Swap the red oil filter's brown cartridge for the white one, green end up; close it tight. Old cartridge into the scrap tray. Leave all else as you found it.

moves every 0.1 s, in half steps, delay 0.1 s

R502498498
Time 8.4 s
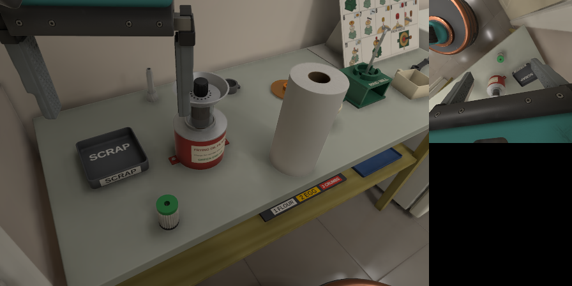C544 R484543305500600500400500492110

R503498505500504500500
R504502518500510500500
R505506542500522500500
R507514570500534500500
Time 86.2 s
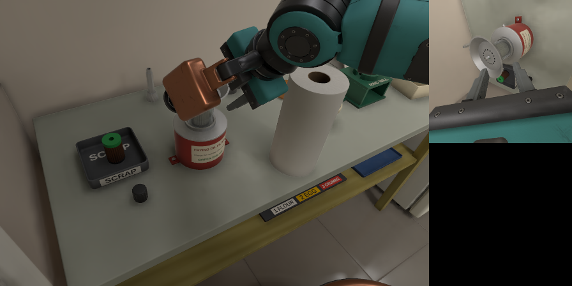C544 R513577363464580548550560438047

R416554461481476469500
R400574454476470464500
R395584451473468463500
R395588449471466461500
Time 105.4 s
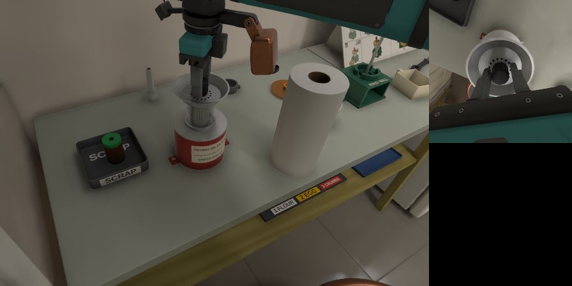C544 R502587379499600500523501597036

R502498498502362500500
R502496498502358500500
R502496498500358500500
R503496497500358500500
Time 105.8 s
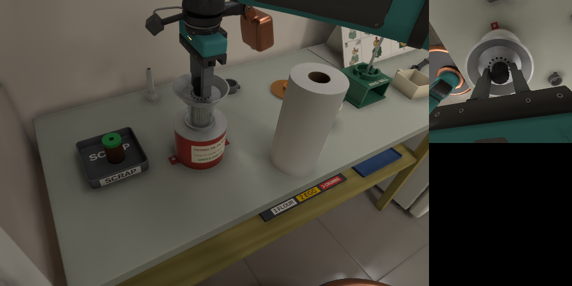C544 R502587379500600500446500584036

R503498497500358500500
R503496497500358502500
R502496500500358502500
R502496500500358502500
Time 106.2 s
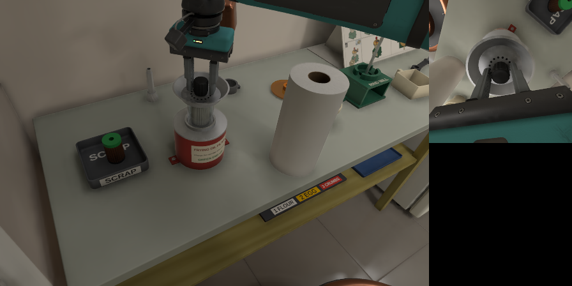C544 R502587379500600499401500516036

R502498500500356500500
R502498498500356500500
R502498498500358500500
R503496497500358502500
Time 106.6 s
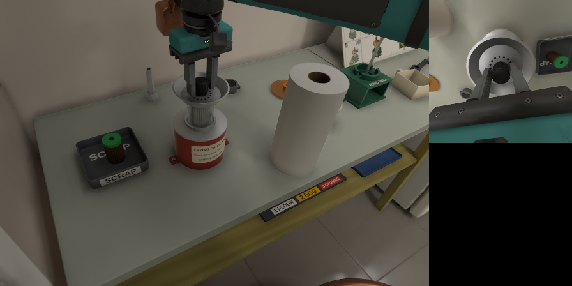C544 R502587379501600499416500446036

R503496497500358502500
R504496499500358502500
R502498500500358500500
R502498500500358500500
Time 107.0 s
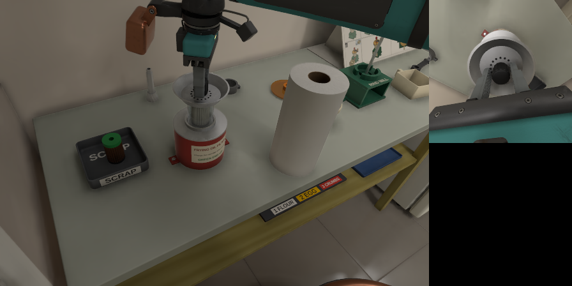C544 R502587379500600500494500400036

R502498498500358500500
R502496498500358500500
R502496498500358500500
R502498500500358498500
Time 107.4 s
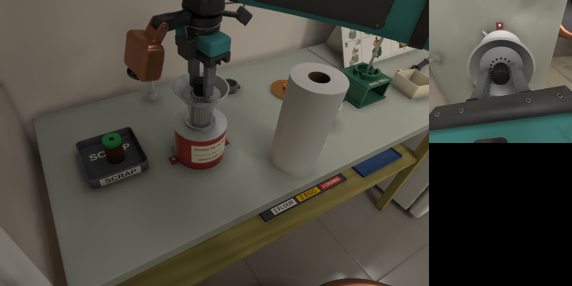C544 R502587379500600501570501429036

R502498500500358498500
R502498500500358498500
R502498498500358500500
R502496498500358500500
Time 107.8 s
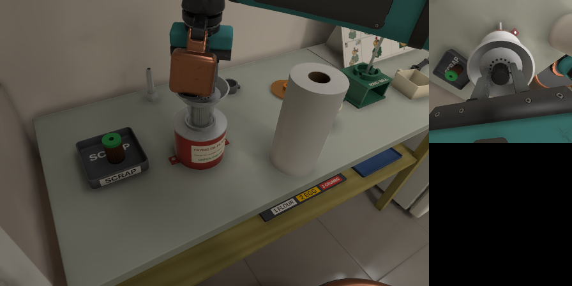C544 R502587379500600501600500505036

R503496497500378500500
R502496498500422500500
R502498498
hold
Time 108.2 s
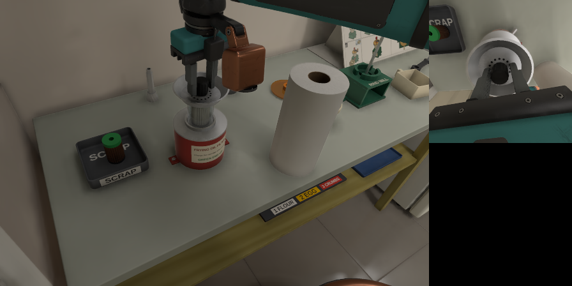C544 R502587379499600500577500563036

R502498498500498500464
hold
hold
hold
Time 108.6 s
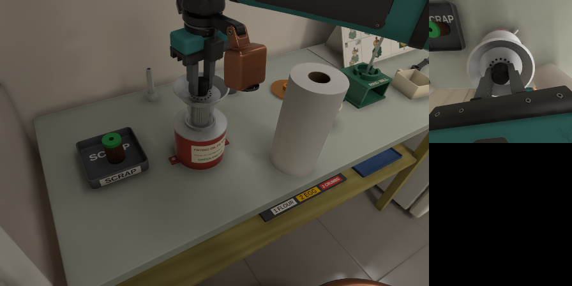C544 R502587379499600500576500565027

R504498499500522500500
R504498499500566500500
R504498499500608500500
R504498499500632500500
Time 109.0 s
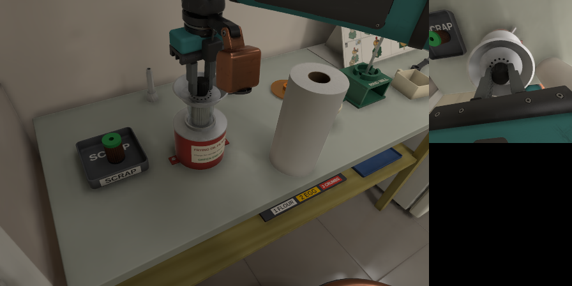C544 R502587379499600500583500555027

R504498499500642500500
R504498499500644500500
R504498499500644500500
R504498499500644500500
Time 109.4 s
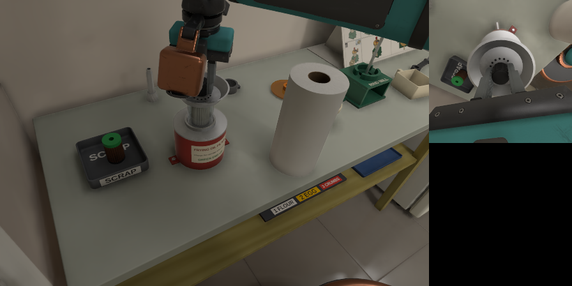C544 R502587379500600501595500469027

R504498499500644500500
R504498499500644500500
R502498500500644500500
R502498500500644500500
